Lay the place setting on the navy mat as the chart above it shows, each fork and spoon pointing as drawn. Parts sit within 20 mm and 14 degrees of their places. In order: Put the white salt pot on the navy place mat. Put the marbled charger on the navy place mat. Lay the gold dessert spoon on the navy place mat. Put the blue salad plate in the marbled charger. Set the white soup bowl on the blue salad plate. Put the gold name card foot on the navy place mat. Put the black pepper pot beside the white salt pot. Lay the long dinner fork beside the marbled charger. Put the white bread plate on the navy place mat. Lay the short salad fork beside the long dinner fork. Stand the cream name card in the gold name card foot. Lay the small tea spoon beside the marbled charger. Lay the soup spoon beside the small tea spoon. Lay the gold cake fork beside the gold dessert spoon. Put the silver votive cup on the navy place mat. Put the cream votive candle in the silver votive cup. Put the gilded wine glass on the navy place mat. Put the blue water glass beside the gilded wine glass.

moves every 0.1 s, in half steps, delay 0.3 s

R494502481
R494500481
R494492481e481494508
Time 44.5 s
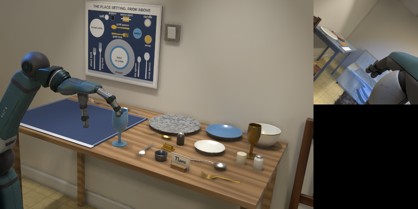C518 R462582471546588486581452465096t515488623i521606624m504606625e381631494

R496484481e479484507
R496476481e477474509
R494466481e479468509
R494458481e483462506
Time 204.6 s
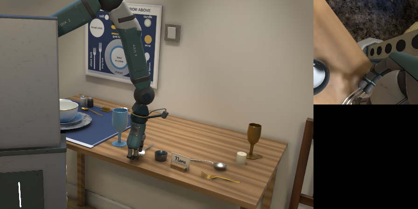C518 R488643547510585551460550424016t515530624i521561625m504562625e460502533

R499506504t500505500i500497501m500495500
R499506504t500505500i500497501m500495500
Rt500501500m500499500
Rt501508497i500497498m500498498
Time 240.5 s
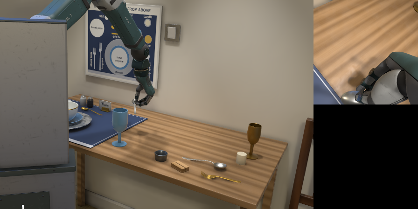C518 R485611610453582532581555478000t515540624i520552625m504552625e444494540

R491502525501504504500t502513495i500490495m500495497
R470510546501512508500t502511496i499492496m500496498
R446516557501522510500t502511496
R420520542498532512500t502510497i499493497
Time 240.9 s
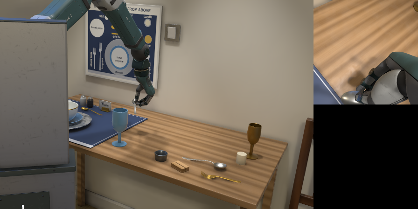C518 R484610613453582533580555477000t515540624i521551625m504552625e443495542

R401522517496538514500t501509497m501497498
R395520486496536512500t501508497i500493497
R396518464495534509500
R402522445495528507500i499494498m500497499
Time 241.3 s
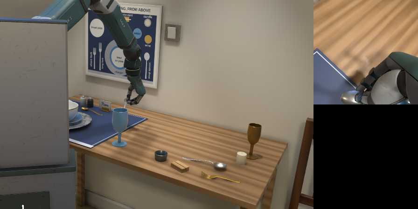C518 R472614623454580539572559464000t515540624i521552625m504552625e439498547

R412528434495524505500
R426542432495522505500
R442554438495518505500
R465554459497510504500t501508498
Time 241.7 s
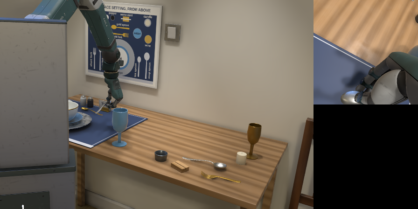C518 R450618617461579547557561445000t515539624i521551625m505552624e429492548

R486546480
R497528492
hold
hold
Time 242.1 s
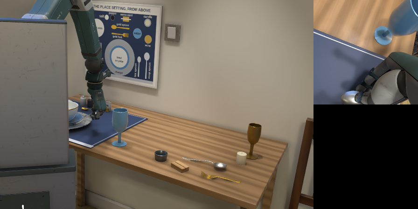C518 R437629605465580550548560436000t515539624i521552625m504552625e425493550

hold
R503500496500500502500
hold
R502510498
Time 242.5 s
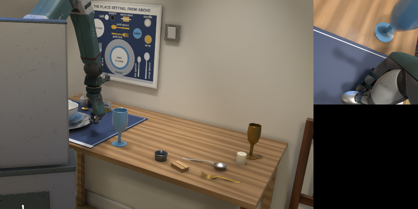C518 R436631605465580549548560436000t515539624i521552625m504552625e425494551

R502526500
R502538500
R500542498502498502500
R500538498
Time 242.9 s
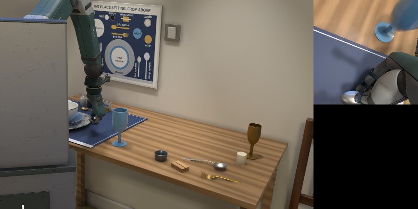C518 R437633605465580549548560436000t515539624i521552625m504552625e425495551

R500528498
R500516498
R503506496
hold
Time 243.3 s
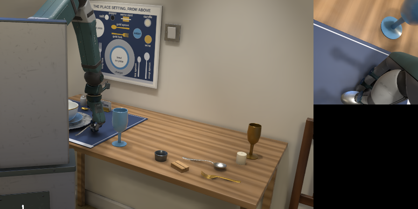C518 R437642605465580549549560437000t515539624i521552625m504552625e427502557

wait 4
R501502496
hold
hold
hold
R500498498t500504499i500497499m500499499
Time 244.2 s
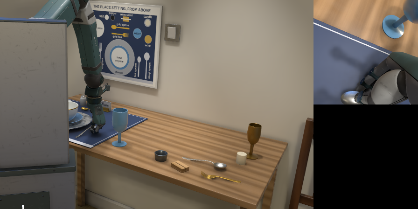C518 R437643605465580549549560437000t515539624i521552625m504552625e427502557

R500496498t501500500i500499500m500499500
Rt500498500i500502500m500502500
R503498496t500496500i500504500m500504500
R503498496t500492499i500513501m500509500
R501496496i500509500m500508500
